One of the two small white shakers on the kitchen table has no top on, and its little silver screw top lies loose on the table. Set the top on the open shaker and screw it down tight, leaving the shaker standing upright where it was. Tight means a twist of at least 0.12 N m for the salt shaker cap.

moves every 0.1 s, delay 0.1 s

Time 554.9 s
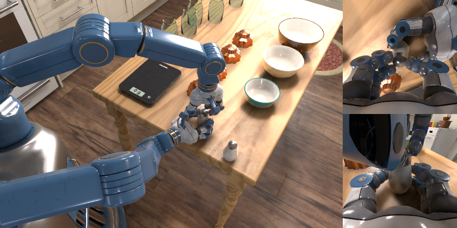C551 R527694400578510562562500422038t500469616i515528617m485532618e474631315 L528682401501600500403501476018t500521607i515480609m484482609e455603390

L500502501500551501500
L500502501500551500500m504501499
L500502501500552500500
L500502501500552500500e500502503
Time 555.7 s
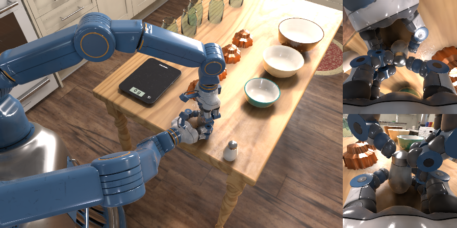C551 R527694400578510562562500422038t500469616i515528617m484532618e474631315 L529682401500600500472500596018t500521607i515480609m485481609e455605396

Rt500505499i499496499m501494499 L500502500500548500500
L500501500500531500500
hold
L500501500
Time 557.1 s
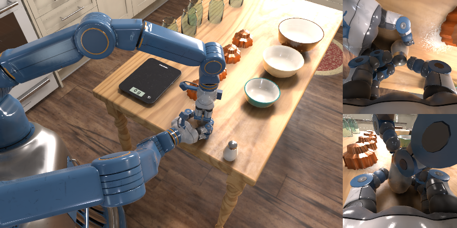C551 R527694400578510562562500422038t500469617i515528618m485531618e474631315 L528681401500600500525500597024t500524607i515477609m485478609e454605399

L499504500i500497500
L500504500500499500500
hold
hold
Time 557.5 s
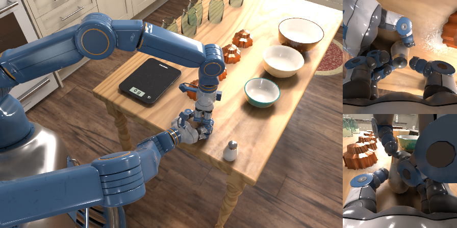C551 R527694400578510562562500422038t500469617i515528618m485531618e474631315 L528683401500600500523500597033t500528607i515473609m485473609e454606398

hold
Lt500496501i500505500m500505500
L500500501500501500500
Lt500496500
L499499500500501500500t500495500i500505500m500505500
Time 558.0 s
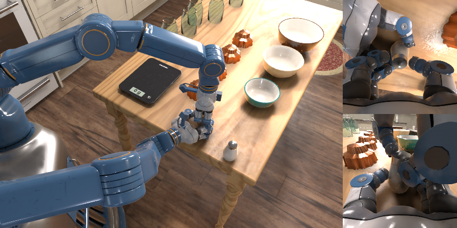C551 R527694400578510562562500422038t500469617i515528618m485531618e474631315 L528683401500600500524500597029t500526608i515475609m485475610e455607399

L499499500t500495500i500505500m500505500
L500499500500501499500t500495500i500505500m500505500
L500500500t500501500i500505500m500502500
L499500500500502500500t500497498i500502499m500502498
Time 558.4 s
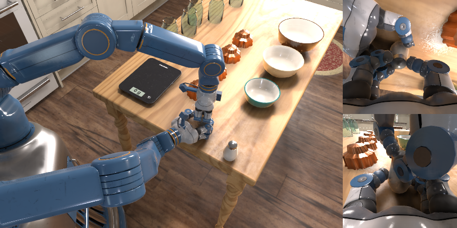C551 R527694400578510562562500422038t500469617i515528618m485531618e474631315 L528683401500600500525500597021t500522609i515479610m485479610e454606399

L500500500501505500500t500493495i500504497m500505496
L500500500501509500500t500490493i500506495m500508495
L500500500500516500500
L500500500500522500500t500492496i500505497m502508496
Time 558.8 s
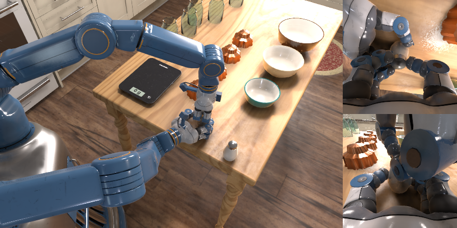C551 R527694400578510562562500422038t500469617i515528618m485531618e474631315 L528683401500600500532500595019t500521608i515481609m484479610e454606399

L500499500500525500500t500493496m503507496
L500499499500525500500
L500499499500525500500t500493496i500506496m505506496
L500499499500525500500t500492495i500508495m505506496
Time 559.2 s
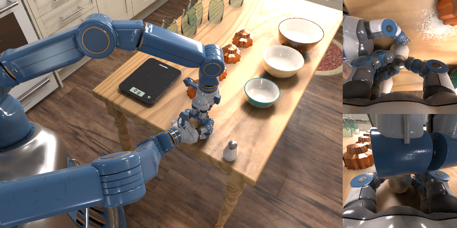C551 R527694400578510562562500422038t500468617i515527617m485531618e474631315 L528683401500600500563500578016t500520607i515481609m482482609e454607400

L500499499500525500500i500509495m505507496
L500499500500525499500
Rt500506498i501497499m501496499 L501499500500525499500t500492495
L501499500500524500500m506507496
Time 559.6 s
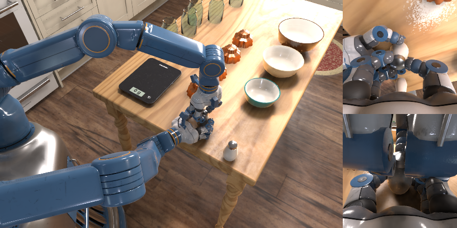C551 R527694400578510562562500421038t500468617i515527617m485531618e474631315 L528684401500600500587500550015t500519607i515480609m482482609e454608402

L500499499500515500500
Li499510494
hold
hold
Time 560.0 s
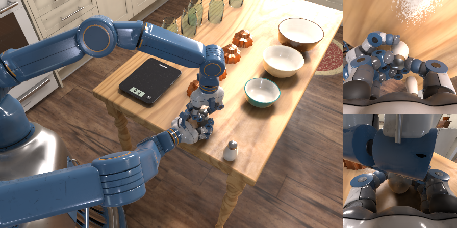C551 R527694400578510562562500421038t500468617i516527617m485531618e474631315 L529683401500600500596500529015t500519607i515480609m482482609e454608402

L500499500500503500500t500490493i499511493m507509494
L500499500500506500500t500488492i499513492m507510493
L500499500500510499500
L500499500500514499500
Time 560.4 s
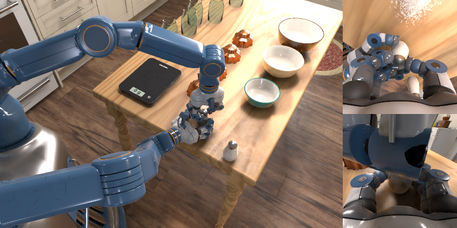C551 R527694400578510562562500421038t500468617i516527617m485531618e474631315 L529683401499600500597501524015t500518607i515480609m482483609e454609402

L500499499500516500500i499513491m508511492
Ri498498499 L500500499500516500500e500505506
L500499499500510499500
hold
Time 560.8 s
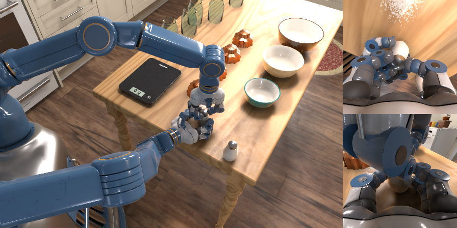C551 R527694400578511562562500421038t500468617i516527617m485531618e474631315 L529683401500600500600500503014t500518607i515481609m482483609e454609404

L500499499500501500500
hold
Li498513491m509511492
Rt500508497i499496499m501494499
Rt500514494i499492497m501489497
R499500500500498500500t500520490i499487495m501484495
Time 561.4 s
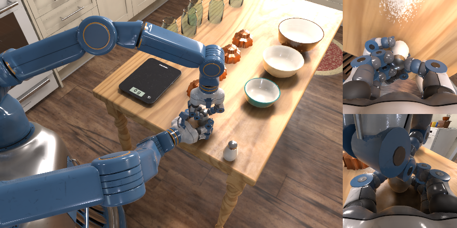C551 R527694400578510562562500421038t500468617i516527617m485531618e474631315 L529683401500600500600500502014t500518607i515481609m482482609e454610404

R499499500500495500500t500521489i499486494m501483494
R500499500500492500500 Li497514491m510511491
R500499499500491500500
R499500499500491500500
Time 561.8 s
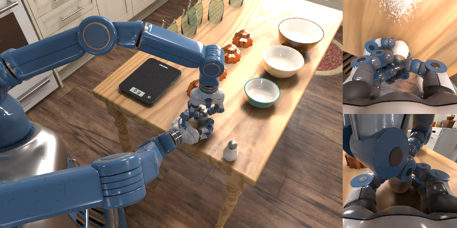C551 R527694400574511566566500425036t500470616i516527616m484531617e475631313 L529683401500600500600500502014t500518607i515481609m482483609e454610404

R499500500500494499500
hold
R499500500500498500500 Lt499489492m511511491
hold
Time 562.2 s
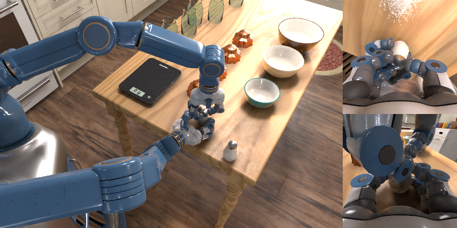C551 R527694400570510571572499430036t500470616i516527616m484531617e475631311 L529683401500600500600500502014t500518607i515481609m482483609e454610404

hold
Lt500492494i498511493m508509493
L500499500500502500500t500497498i499504498m502503498e499503504
Lt500501500i500499500m500499500
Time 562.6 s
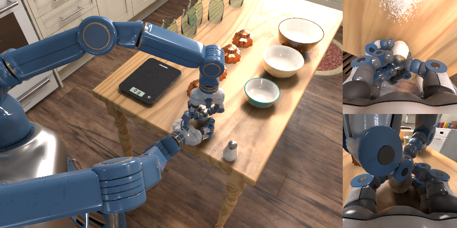C551 R527694400569511572572500431036t500470616i516527616m484531617e475631311 L529683401500600500600500502014t500519607i515481609m482483609e454610404

L500499500500502500500t500501500
L499499500t500502500i501498500m501497500
L499499500t500502500i500498500m501497500
L499495501500500500500t500506500i500494500m501492500
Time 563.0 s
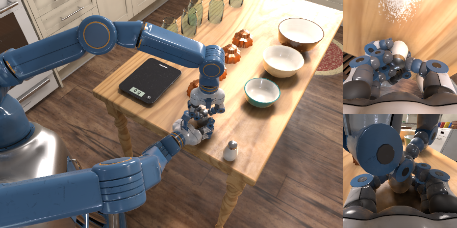C551 R527694400568511572572500431036t500470616i516527617m484531617e475631311 L529683401500600500600500500018t500520607i515479609m481482609e454610405

R500499499i498486494m502482493 L499489500500499500500t500512501i500487500m502485500
R501499499 L499478500t500515501i500481500m503480499
R503501498 L499466500t500512501i500480500m503484500
R510500500500502500500t500519491i498486495m499482493 L499456500i499485500m502492501
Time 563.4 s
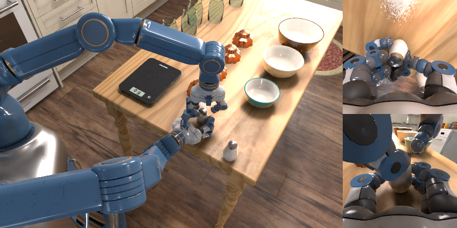C551 R527694400568511572573500431036t500470615i517526616m486531618e475630311 L529678401501600500600499501041t500531608i516468610m483468609e453609405

R517493503 L496457499500500499500i500498500m501499501
R527495506500504500500 L490456499501500494500i500503500
R536498507500506500500 L483457498502500489500i500505500
R540498509500506500500 L478458498502500485500i500504500
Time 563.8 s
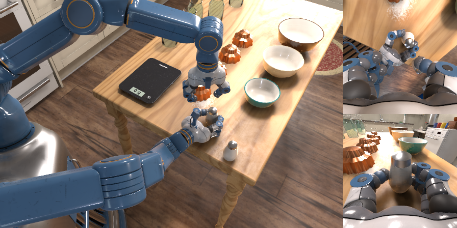C551 R536692402572511569569500428036t500470615i516527617m485531618e475632313 L526659400507600501600493501051t500536608i515461610m485464610e448596406

R541499508500506500500 L476461497502500484500
R535500506500506500500 L479469497501500487500
R527502504500504500500 L485479498501500491500
R516503503500502500500 L492489499501500495500
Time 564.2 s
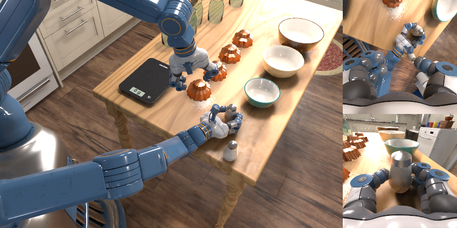C551 R553692405577510563563500423036t500470615i516527617m485531618e472640321 L517644399528596504596472500050t500536608i515464610m485464610e429575412

R507503501i500485493m502482493
hold
hold
hold
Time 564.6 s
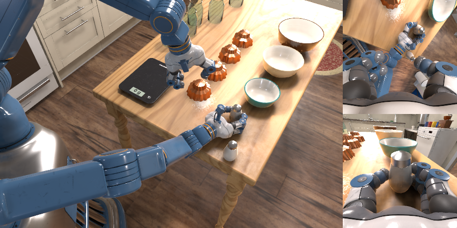C551 R556694405578510562562500422036t500470615i517526617m486531618e470644324 L516642399531595504595469500050t500536608i515464610m485464610e425572412

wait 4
Rt500510496i499492497m501491497
Rt500499500i500499500m500499500
R499499500501500501500i500501500m500501500
Rt500499500i500502500m500501500
Rt500499500i500502500m500502500
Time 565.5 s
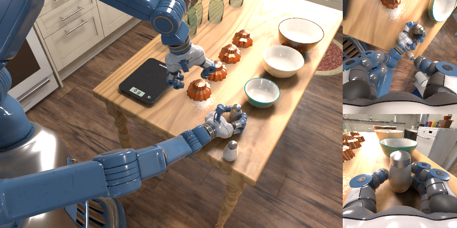C551 R556694405578510562562501422039t500468616i517527617m486533618e470644324 L516642399531595504595469500050t500536608i515464610m485464610e426572412

Rt500498500i500503500m500502500
R499499499499500499500t500491500i499511500m500508499
R496498497t500485500i499515500m500513499
R490496493t500485500i498517500m499513499
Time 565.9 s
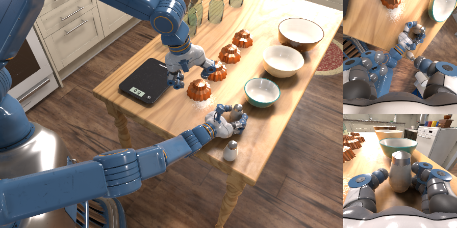C551 R555693405578510562562501422044t500466616i517531617m486535618e471644324 L516642399531595504595469500050t500536608i515464610m485464610e426572412

R484494487m499509500e509482481
R478492482
R475490481m500502500
R474487480
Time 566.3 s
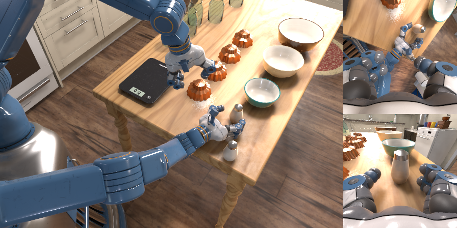C551 R549691400578510562562500422071t500452616i515546617m485547618e474636317 L516642399530595504595469500050t500536608i515464610m485464610e426572412

R473485479
R478486482
R484489487
R492494494
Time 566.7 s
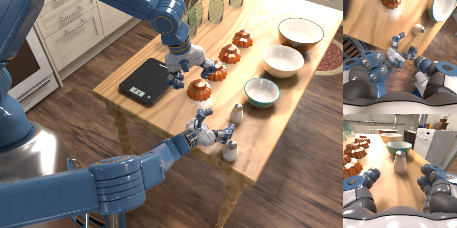C551 R538686391578510562562500422073t500451616i515547617m485547618e475624308 L516642399531595504595469500050t500536608i515464610m485464610e426572412

hold
hold
hold
hold
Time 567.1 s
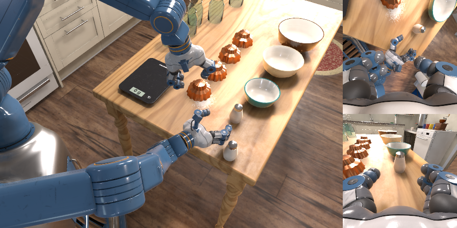C551 R536684390578510562562500422074t500451616i515547617m485547618e476622306 L516642399531595504595469500050t500536608i515464610m485464610e426572412

hold
hold
hold
hold
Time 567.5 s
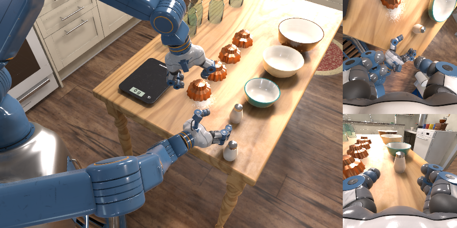C551 R536684390578510562562500422074t500451616i515547617m485547618e475622306 L516642399531595504595469500050t500536608i515464610m485464610e426572412

hold
hold
hold
hold
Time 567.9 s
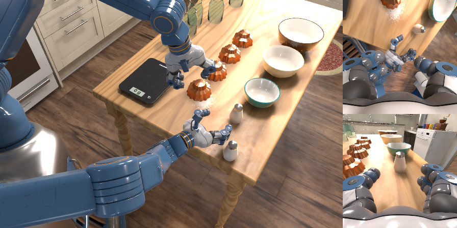C551 R536684390578510562562500422074t500451616i515547617m485547618e475622306 L516642399531595504595469500050t500536608i515464610m485464610e426572412

done
